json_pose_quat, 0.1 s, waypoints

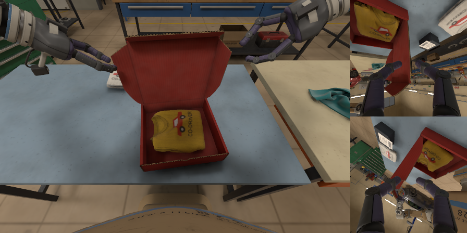R 480 -205 306, 15 74 -65, -85 -24 -47, 34, tips 0 -26 146, 0 25 146. L 448 184 284, 46 -56 -69, 80 59 5, 29, tips 0 23 146, 0 -23 146. Base. Head 0 52. Camera 104 0 485, 61 0 -79, 0 -100 0
{"right": {"position": [0.480, -0.205, 0.306], "rotation": [0.393, -0.773, 0.477, 0.143], "gripper": 0.034, "thumb": [0.000, -0.026, 0.146], "index": [0.000, 0.025, 0.146]}, "left": {"position": [0.448, 0.184, 0.284], "rotation": [0.361, 0.423, 0.816, -0.157], "gripper": 0.029, "thumb": [0.000, 0.023, 0.146], "index": [0.000, -0.023, 0.146]}, "base": [0.000, 0.000, 0.000], "head": [-0.001, 0.907]}

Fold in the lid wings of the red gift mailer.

{"right": {"position": [0.482, -0.198, 0.289], "rotation": [0.359, -0.774, 0.488, 0.184], "gripper": 0.033, "thumb": [0.000, -0.025, 0.146]}, "left": {"position": [0.452, 0.180, 0.279], "rotation": [0.362, 0.423, 0.816, -0.157], "gripper": 0.024, "thumb": [0.000, 0.022, 0.146], "index": [0.000, -0.022, 0.146]}, "head": [-0.006, 0.897]}
